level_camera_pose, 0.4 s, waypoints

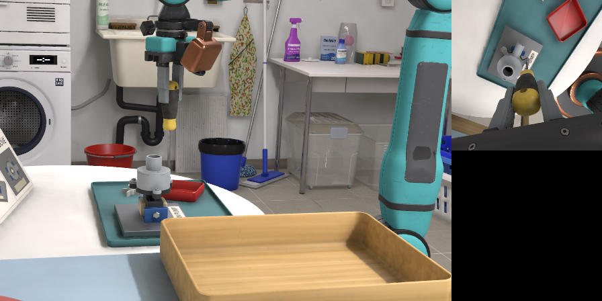R -103 238 1530, 0 100 0, 58 0 82, 31. Camera 1217, 1 22 98, 100 -5 0
R474560632500600500558500582031

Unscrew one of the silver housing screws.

R474558632501600500538500592023
